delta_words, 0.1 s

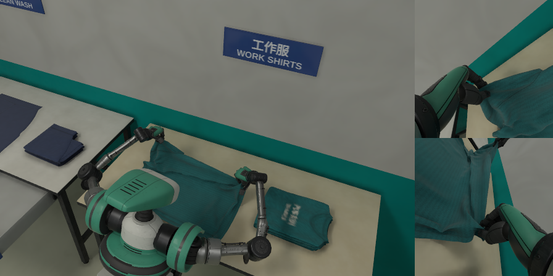R 212 1414 1300, 14 93 33, -71 -13 69, 0, tips 14 37 125, 22 52 126, 2 50 127, -13 48 122, -28 49 109. L -234 1339 1543, 11 96 27, -40 29 -87, 0, tips 17 -39 125, 22 -54 127, 7 -51 126, -13 -47 122, -28 -49 109. Base. Camera 2336, 1 65 76, 100 -2 0

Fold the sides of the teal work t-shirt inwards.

R left 8 up 12 near 13 tipaway 1 cw 1 tipright 2t507543475i497475487m504485492r500499500l500501500 L left 13 up 22 near 23 tipaway 1 tipright 1t505457474i497527486m498513493r500500500 B500500500
